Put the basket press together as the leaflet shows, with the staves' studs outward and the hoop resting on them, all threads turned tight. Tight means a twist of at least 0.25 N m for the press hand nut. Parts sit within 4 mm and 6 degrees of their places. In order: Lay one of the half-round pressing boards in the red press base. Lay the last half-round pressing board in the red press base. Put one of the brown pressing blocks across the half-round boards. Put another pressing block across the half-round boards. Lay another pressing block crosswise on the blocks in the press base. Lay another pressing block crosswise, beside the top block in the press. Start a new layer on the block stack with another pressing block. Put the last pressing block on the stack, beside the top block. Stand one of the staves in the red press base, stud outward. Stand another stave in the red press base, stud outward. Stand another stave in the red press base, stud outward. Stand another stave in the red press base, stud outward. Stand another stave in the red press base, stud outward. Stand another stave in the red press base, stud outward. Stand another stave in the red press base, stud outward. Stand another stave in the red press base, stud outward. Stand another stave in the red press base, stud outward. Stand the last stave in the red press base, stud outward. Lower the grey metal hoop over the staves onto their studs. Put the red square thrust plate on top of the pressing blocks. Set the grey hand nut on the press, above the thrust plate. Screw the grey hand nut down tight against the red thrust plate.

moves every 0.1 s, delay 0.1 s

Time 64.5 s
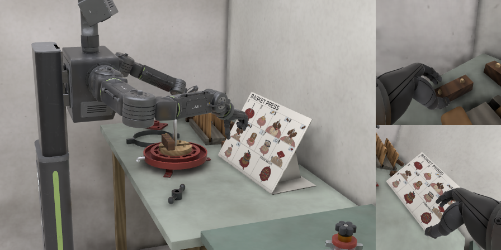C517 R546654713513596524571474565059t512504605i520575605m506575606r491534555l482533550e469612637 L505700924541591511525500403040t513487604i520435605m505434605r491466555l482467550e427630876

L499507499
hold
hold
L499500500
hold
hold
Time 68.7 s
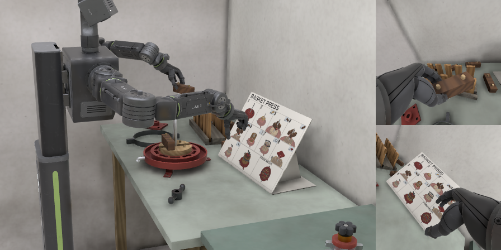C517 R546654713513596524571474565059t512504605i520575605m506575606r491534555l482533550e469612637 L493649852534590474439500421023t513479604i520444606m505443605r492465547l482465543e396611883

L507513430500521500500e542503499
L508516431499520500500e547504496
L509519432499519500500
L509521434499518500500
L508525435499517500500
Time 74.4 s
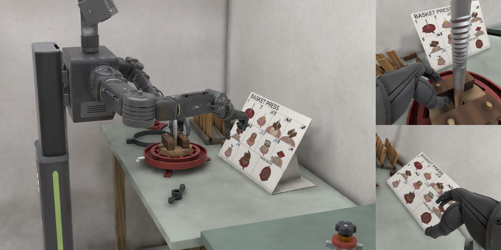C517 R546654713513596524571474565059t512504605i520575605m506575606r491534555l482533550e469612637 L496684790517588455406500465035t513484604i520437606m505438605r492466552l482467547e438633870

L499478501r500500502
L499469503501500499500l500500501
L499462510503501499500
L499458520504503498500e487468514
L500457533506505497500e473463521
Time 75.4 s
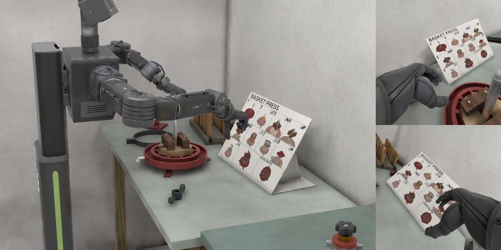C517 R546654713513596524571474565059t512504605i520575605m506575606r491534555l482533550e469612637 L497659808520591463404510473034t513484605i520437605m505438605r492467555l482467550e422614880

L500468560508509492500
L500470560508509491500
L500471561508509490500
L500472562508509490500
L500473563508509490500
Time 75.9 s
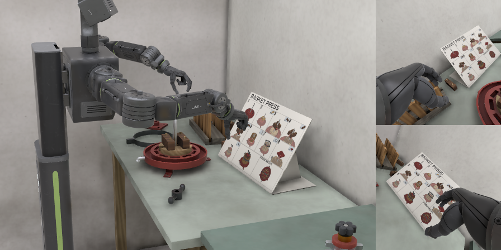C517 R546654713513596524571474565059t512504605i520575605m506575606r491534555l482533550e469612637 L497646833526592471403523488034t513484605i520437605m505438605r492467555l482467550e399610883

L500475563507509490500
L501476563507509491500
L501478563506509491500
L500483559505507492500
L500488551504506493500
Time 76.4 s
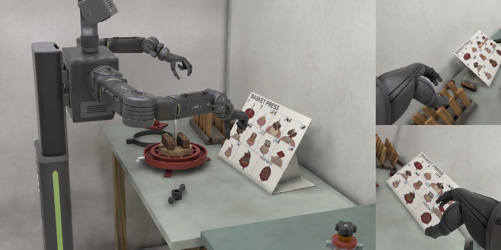C517 R546654713513596524571474565059t512504605i520575605m506575606r491534555l482533550e469612637 L498636856533591475406535501034t513484605i520437605m505438605r492467555l482467550e388610881

L499495535
L499499520
L499502508501501499500
hold
L499501500
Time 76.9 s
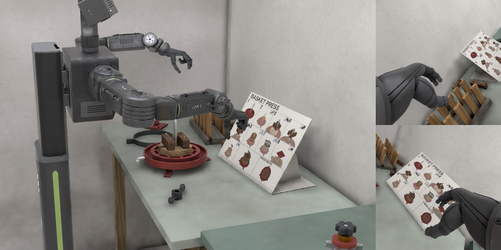C517 R546654713513596524571474565059t512504605i520575605m506575606r491534555l482533550e469612637 L498633873538589477409541509034t513484605i520437605m505438605r492467555l482467550e387610881

hold
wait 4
L499500499
L499500498
hold
hold
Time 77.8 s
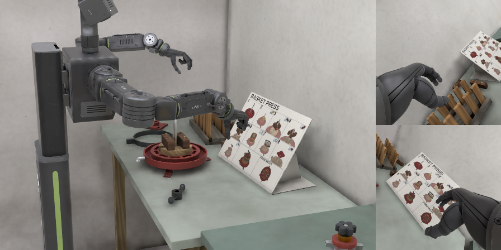C517 R546654713513596524571474565059t512504605i520575605m506575606r491534555l482533550e469612637 L498634873538589477409541510034t513484605i520437605m505438605r492467555l482467550e387610881

hold
L499499500 B500501499
B501505492
B502514478
B504525461
B505535447
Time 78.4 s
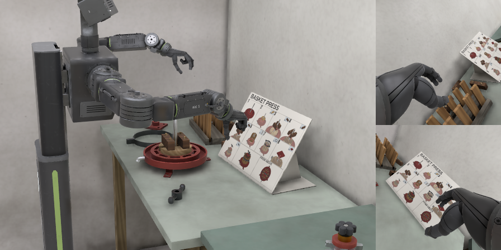C517 R544654711513596524573474563059t512504605i520575605m506575606r491534555l482533550e466612637 L501633872538589476410541512034t513484605i520437605m505438605r492467555l482467550e390610884

B507542436
B508546430
B509547428
B508545430
B507540436
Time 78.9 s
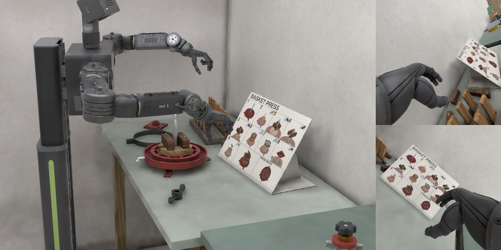C517 R529654702518596520585474545059t512504605i520575605m506575606r491534555l482533550e436612648 L523634869531589468415541532034t513484605i520437605m505438605r492467555l482467550e418610905

B506534447
B505526461
B503515476
hold
hold
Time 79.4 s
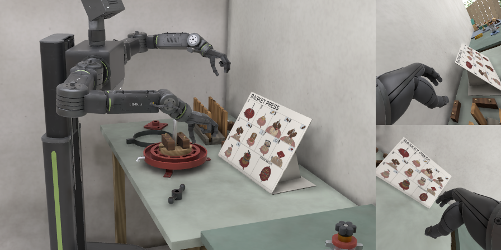C517 R518653698521596517592474531059t512504605i520575605m506575606r491534555l482533550e416612659 L540634864525589463421541546034t513484605i520437605m505438605r492467555l482467550e443610916

hold
hold
hold
hold
hold
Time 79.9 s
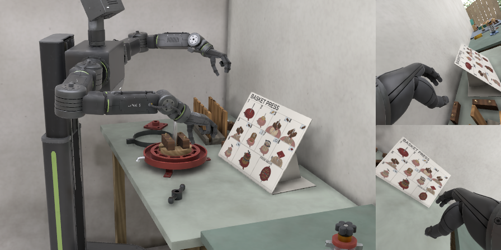C517 R517654697522596517592474530059t512504605i520575605m506575606r491534555l482533550e416612659 L540633862525589463422541546034t513484605i520437605m505438605r492467555l482467550e443610916

hold
L502500503500499500500t500502500i500498500m500498500
L507502507t500503500m500497500
L514506515501497501500
L520510523502495502500
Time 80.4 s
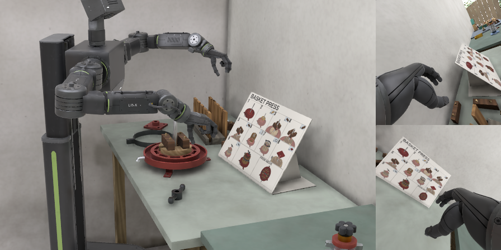C517 R517654697522596517592474530059t512504605i520575605m506575606r491534555l482533550e416612659 L541634863525589463421541546037t513485605i520436605m505436605r492467555l482467550e443610916

L525514533503492504500
L528518542504490505500
L527522549505488506500
L524525554505487507500
L519527557505485507500
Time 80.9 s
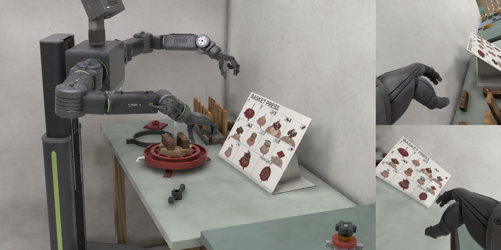C517 R517654697522596517592474530059t512504605i520575605m506575606r491534555l482533550e416612659 L551640877524592469415535539039t513486605i520435605m505435605r492467555l482467550e449611914

L513529559505484508500
L507530559505483508500
L502532558504483509500
L496534557504483509500
L491536555503483509500
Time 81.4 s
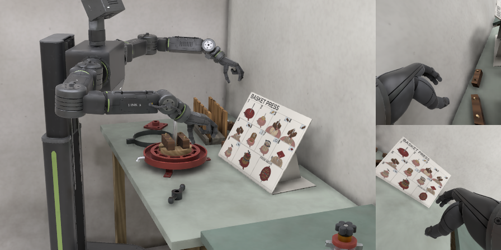C517 R517654697522596517592474530059t512504605i520575605m506575606r491534555l482533550e416612659 L557652901518596479405523521039t513486605i520435605m505435605r492467555l482467550e453612913

L486539553503483509500
L483541550503484509500e501504500
L480545545502485509500e503504500
L480547539501486509500
L482548531501488507500
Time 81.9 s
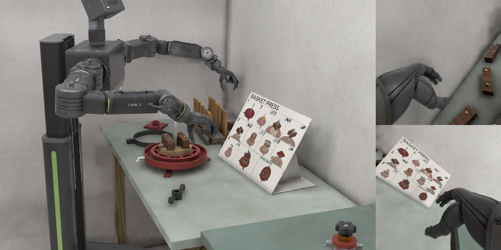C517 R517654697522596517592474530059t512504605i520575605m506575606r491534555l482533550e416612659 L551669922509598485400509499039t513486605i520435605m505435605r492467555l482467550e453614913

L485546522501490506500
L489540514501493504500
L493533507501495503500
L496524503500497502500
L498516501
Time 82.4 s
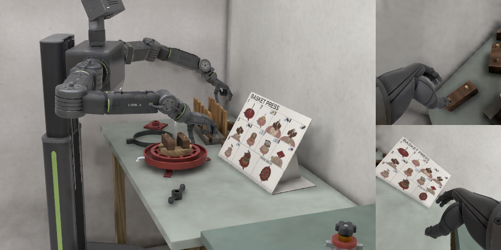C517 R517654697522596517592474530059t512504605i520575605m506575606r491534555l482533550e416612659 L546687932503599486401501486039t513486605i520435605m505435605r492467555l482467550e456618911

L499508500
hold
hold
hold
L499503500
L498508500
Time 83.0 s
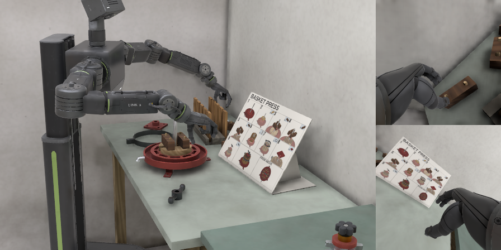C517 R517654697522596517592474530059t512504605i520575605m506575606r491534555l482533550e416612659 L545691932502599486401500484039t513486605i520435605m505435605r492467555l482467550e457620910

L498515501501499500500
L498520501
L498524501
L498524500
L498520500
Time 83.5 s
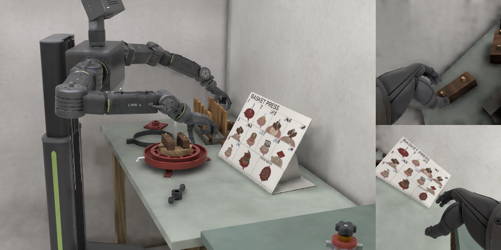C517 R517654697522596517592474530059t512504605i520575605m506575606r491534555l482533550e416612659 L545698932502599487401500483039t513486605i520435605m505435605r492467555l482467550e459623909

L499515500
hold
hold
hold
hold
